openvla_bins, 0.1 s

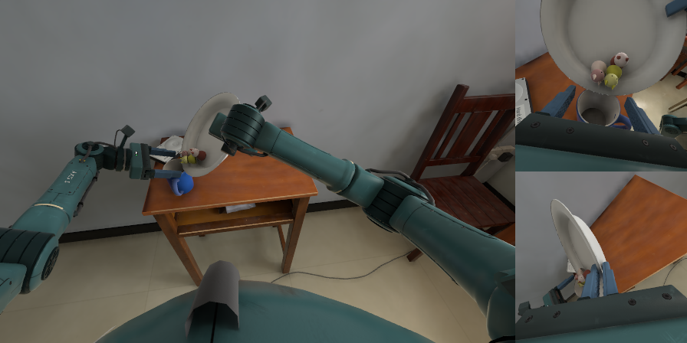R -66 -82 580, -20 -3 98, 87 45 19, 8. L -259 -25 684, 81 6 58, 40 66 -64, 89. Camera 1349, 0 -70 -72

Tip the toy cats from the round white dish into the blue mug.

126 127 125 130 132 125 0 128 128 128 128 128 128 206
